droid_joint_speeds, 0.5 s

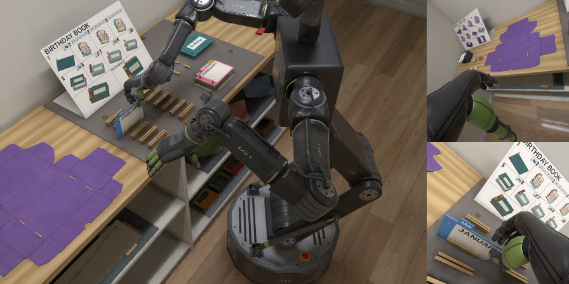R joints 100 10 -116 80 -118 80 -68, 599 -71 913, 9 -6 -99, 82 -56 11, 15, tips 15 31 124, 21 62 125, 4 62 125, -13 63 122, -28 65 109. L joints 90 88 -60 119 85 -84 31, 402 391 1098, 0 -1 -100, -100 0 0, 96, tips 15 12 123, 21 -106 124, 4 -106 125, -13 -107 122, -28 -104 102. Torso joints 396. Base. Camera 274 1145 1990, 2 -69 -73, -100 -2 -2

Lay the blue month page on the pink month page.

[-0.04, -0.01, -0.02, -0.01, -0.03, -0.02, 0.03, 0.88, 0.000, 0.008, 0.000, 0.000, -0.009, 0.000, 0.002, -0.008, 0.001, 0.000, -0.010, 0.000, 0.002, -0.010, 0.000, 0.00, 0.00, 0.00, 0.00, 0.00, 0.00, 0.00, 0.00, 0.000, 0.000, 0.000, 0.000, 0.000, 0.000, 0.000, 0.000, 0.000, 0.000, 0.000, 0.000, 0.000, 0.000, 0.000, 0.000, 0.000, 0.000, 0.000]
